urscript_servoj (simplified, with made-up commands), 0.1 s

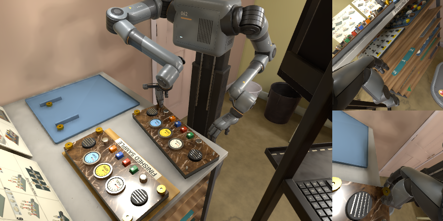R joints 83 30 -94 107 109 -94 -133, 368 -28 929, -1 1 -100, -72 -69 0, 22, tips 16 28 123, 25 67 125, 6 65 125, -13 40 67. L joints -52 17 -9 132 32 -47 -37, 252 251 782, 0 0 -100, -87 50 0, 80, tips 17 2 123, 28 -94 124, 6 -95 125, -17 -96 121. Torso joints 737. Base. Camera 1061 502 1533, -65 -46 -60, -59 81 1
right: servoj([1.4483, 0.5160, -1.6329, 1.8632, 1.8980, -1.6429, -2.3219])
right: rq_move(197)
right: set_thumb([0.016, 0.028, 0.123])
right: set_index([0.025, 0.067, 0.125])
right: set_middle([0.006, 0.065, 0.125])
right: set_ring([-0.013, 0.040, 0.067])
left: servoj([-0.9117, 0.2988, -0.1555, 2.3014, 0.5624, -0.8149, -0.6463])
left: rq_move(43)
left: set_thumb([0.017, 0.002, 0.123])
left: set_index([0.028, -0.094, 0.124])
left: set_middle([0.006, -0.095, 0.125])
left: set_ring([-0.017, -0.096, 0.121])
set_torso([0.737])
set_base([0.000, 0.000, 0.0000])

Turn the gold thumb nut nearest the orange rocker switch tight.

right: servoj([1.4466, 0.5154, -1.6343, 1.8615, 1.8946, -1.6401, -2.3224])
right: rq_move(244)
right: set_thumb([0.019, 0.050, 0.115])
right: set_index([0.024, 0.057, 0.121])
right: set_middle([0.006, 0.056, 0.120])
right: set_ring([-0.013, 0.040, 0.064])
left: rq_move(42)
left: set_thumb([0.016, 0.001, 0.123])
left: set_ring([-0.016, -0.095, 0.121])
set_base([0.000, 0.000, 0.0004])
